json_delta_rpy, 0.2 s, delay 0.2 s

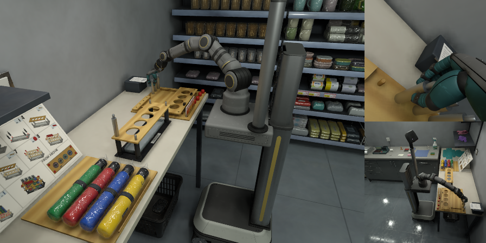R 624 -236 929, 0 0 -100, 100 -10 0, 13, tips 13 26 104, 18 52 106, 3 50 106. Base. Camera -28 1137 1524, 27 -82 -51, -95 -30 -2

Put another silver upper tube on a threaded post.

{"arm": {"position": {"x": 0.2, "y": 0.0, "z": 7.5}, "grip": 0.00}}
